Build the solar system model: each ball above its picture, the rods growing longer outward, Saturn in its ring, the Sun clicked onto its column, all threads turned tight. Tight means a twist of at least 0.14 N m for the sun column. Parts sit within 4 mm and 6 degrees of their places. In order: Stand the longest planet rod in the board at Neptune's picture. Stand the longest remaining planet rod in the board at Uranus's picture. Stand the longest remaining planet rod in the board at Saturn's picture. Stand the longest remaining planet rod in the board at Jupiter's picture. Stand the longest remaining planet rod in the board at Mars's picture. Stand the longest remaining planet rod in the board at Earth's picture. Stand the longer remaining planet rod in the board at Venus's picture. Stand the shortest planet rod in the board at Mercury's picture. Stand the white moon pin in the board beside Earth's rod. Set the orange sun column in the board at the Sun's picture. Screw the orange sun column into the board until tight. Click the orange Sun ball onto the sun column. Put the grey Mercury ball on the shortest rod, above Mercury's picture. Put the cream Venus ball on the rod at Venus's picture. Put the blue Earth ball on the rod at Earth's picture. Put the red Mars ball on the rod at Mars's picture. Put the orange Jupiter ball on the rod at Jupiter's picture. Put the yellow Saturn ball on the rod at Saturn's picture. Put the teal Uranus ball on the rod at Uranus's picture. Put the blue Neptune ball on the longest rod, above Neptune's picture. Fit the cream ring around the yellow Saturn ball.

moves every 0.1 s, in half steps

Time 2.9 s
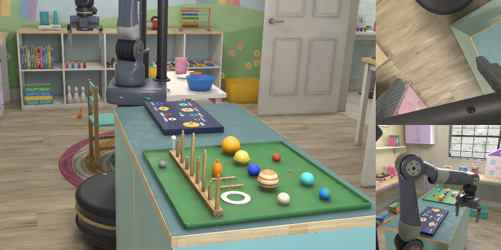C517 R395572748501600501600499505110e429491821

hold
B500499502
B500496506
B500492512
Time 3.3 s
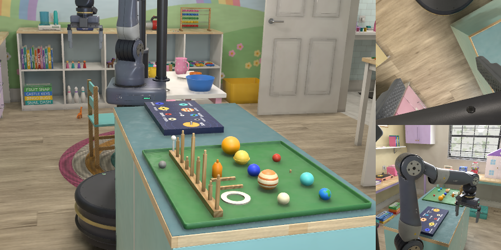C517 R396572747500600501600500506110e429491821

B500488519
B500484526
B500480532
B500476537
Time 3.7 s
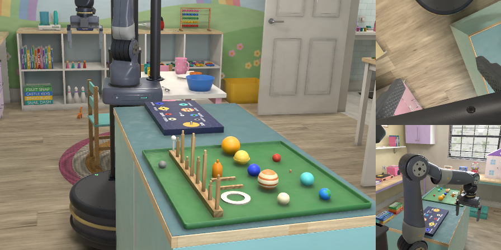C517 R396572744500600501599500514110e424491821

B500473542
B500469548
B500466553
B501463558
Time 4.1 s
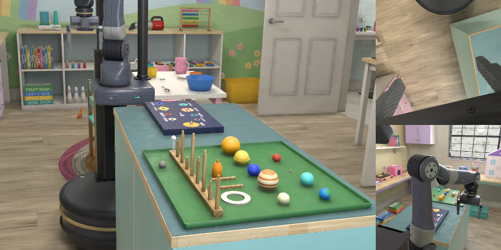C517 R397572739500600501596500529110e413491819

B501460564
B501457568
B501455570
B502453573
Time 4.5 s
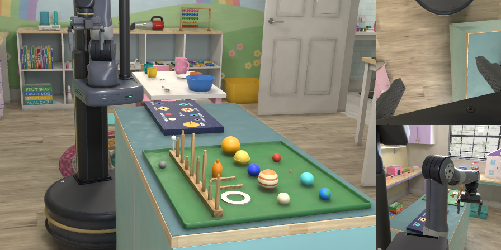C517 R400572732500600501588500548110e400491814

B502451577
B502450580
B502448583
B503447583
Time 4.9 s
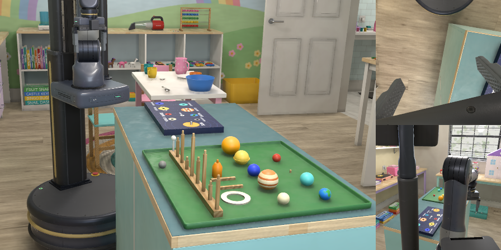C517 R405572725500600501573500568110e385491804

B503446584
B502446585
B502447584
B502447584
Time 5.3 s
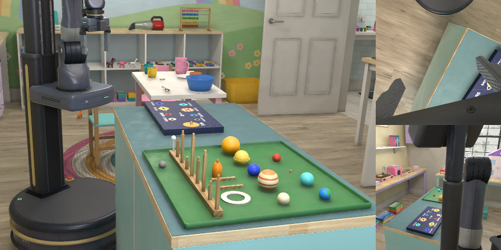C517 R412572719500600501554500584110e373491790

B503447584
B503447584
B502449581
B502450578
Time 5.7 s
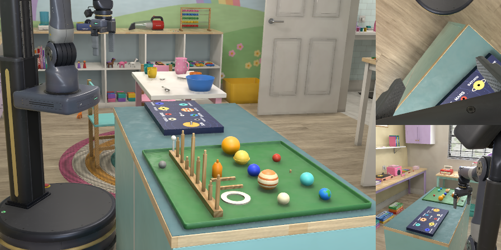C517 R420572714500600501531499595110e365491774

B502452575
B501454572
B501457569
B501459566
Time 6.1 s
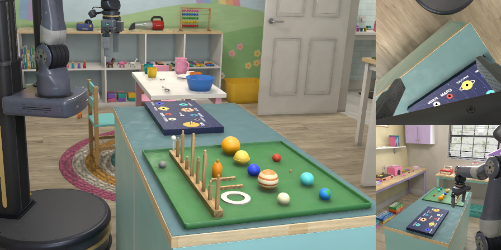C517 R428572713499600501510499600110e361491759

B501461561
B501464556
B501468550
B500471546
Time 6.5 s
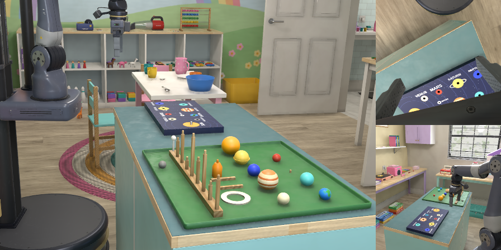C517 R434572712499600501493499600110e360491746

B500475540
B500478535
B500482528
B500486522
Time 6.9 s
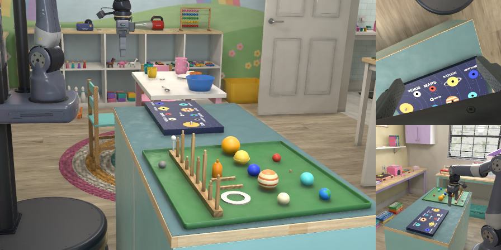C517 R438572713499600500483499599110e361491738

B500490516
B500494510
B500497504
B500495501
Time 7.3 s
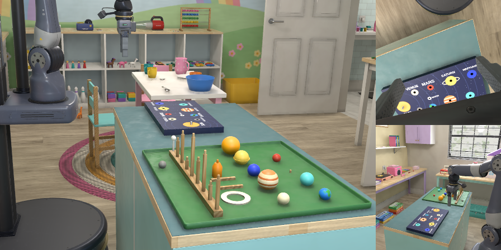C517 R439572713499600500481499598110e362491736

B500490500
B500482501
B501474502
B501467503
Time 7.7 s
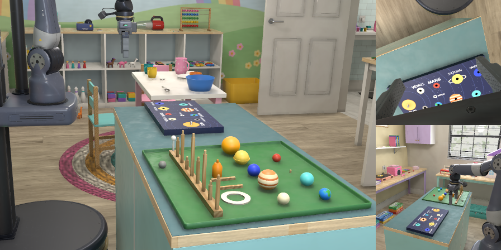C517 R441572705499600500480500598110e363491729

B501461503
B501455503
B502450503
B502445504
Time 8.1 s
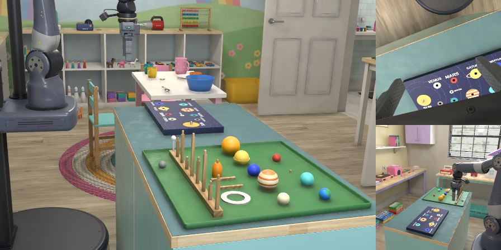C517 R446572686499600500479500598110e367491711

B502441504
B502437505
B503434505
B503431505
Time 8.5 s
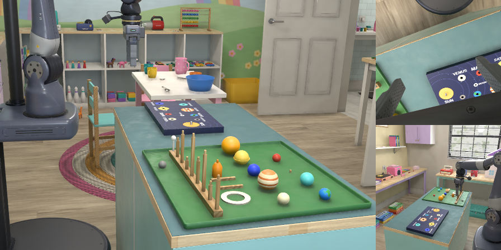C517 R453572660499600500478500598110e374491685

B502429505
B502428505
B502429505
B503430505
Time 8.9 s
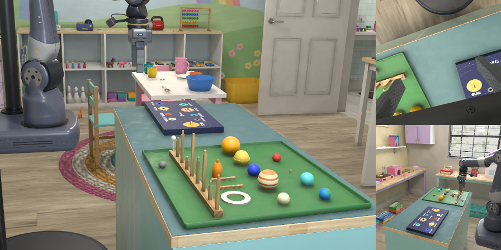C517 R461572631499600500476499597110e382491655

B503430505
B503432505
B502435505
B502438504
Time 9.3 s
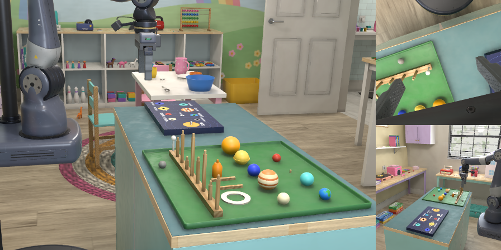C517 R470572604499600500475499597110e390491626

B502443504
B502448504
B501452504
B501458503
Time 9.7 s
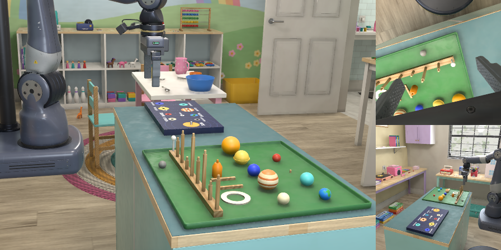C517 R476572584499600500474499597110e397491604

B501465502
B501472502
B501479502
B501485501
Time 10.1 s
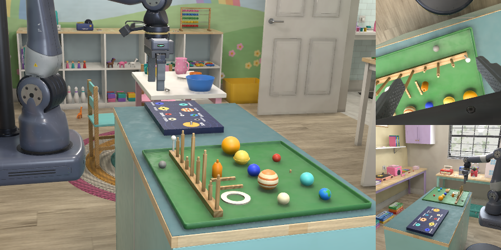C517 R480572574499600501473499596110e400491592

B500492500
hold
hold
hold
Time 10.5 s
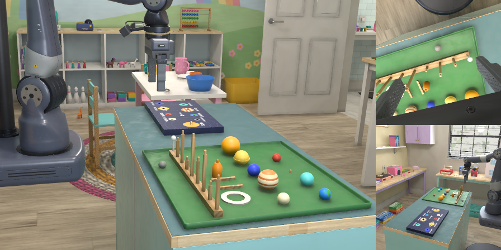C517 R480572573499600500473499596110e401491590

hold
hold
B500496500
B500487500
B500480500
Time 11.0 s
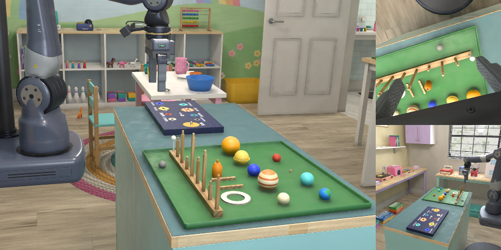C517 R481572570499600500473500596110e402491588

B500484500
hold
hold
hold
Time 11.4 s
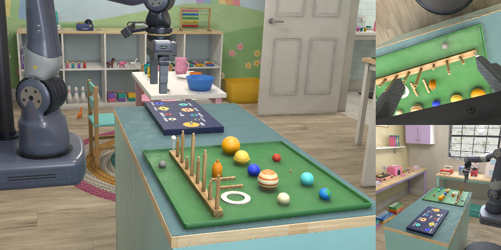C517 R481572567499600500473499596110e403491584

hold
hold
R508506495501506498493
R517514489501512496480
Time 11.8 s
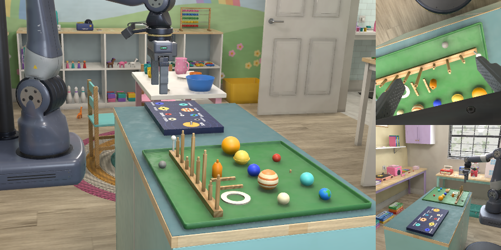C517 R483573566500600501476499597105e403491584

R526524481503518492500
R534532477502522489474
R539536473500526488500
R543538471502528487476
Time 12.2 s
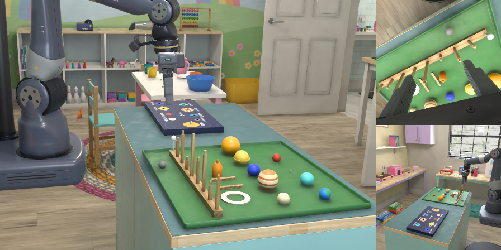C517 R490580561508600501494500600070e409491582

R544538469502528487500
R544540469500530486477
R543540471499530487500
R543538471499528487481
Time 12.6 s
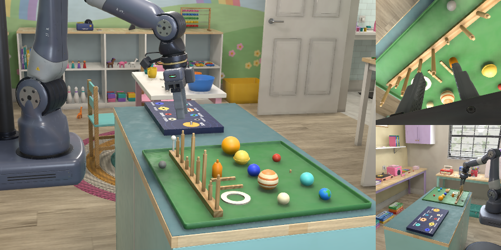C517 R500589554517599498516499599038e417493579

R539534473499526487500
R531528477498522489492
R523520484497516493500
R515512488498510496500
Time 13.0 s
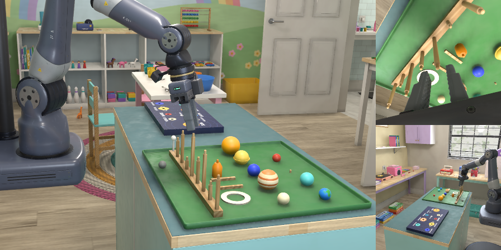C517 R506595550523597494530499595026e423495576

R507504493498506496500
R501500498499502497500
hold
hold
R498512499
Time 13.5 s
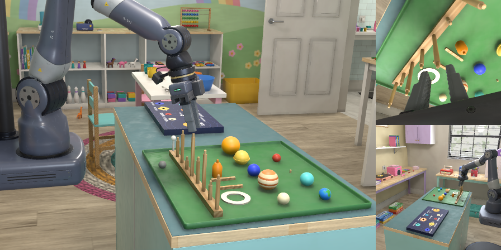C517 R507595549524597493531499595026e424495576

R499528502
R499538502
R499542502
R498536499
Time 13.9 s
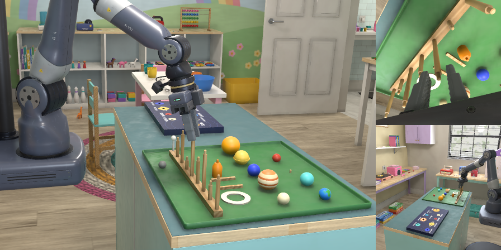C517 R507603550524597493531499595026e428496575

R498528499
R500516500
R500508500
hold
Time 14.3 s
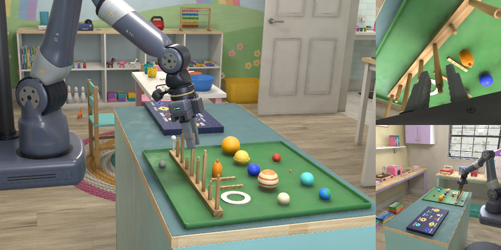C517 R507607549524597493531499595026e430497574

hold
R497500501500500500474
hold
hold
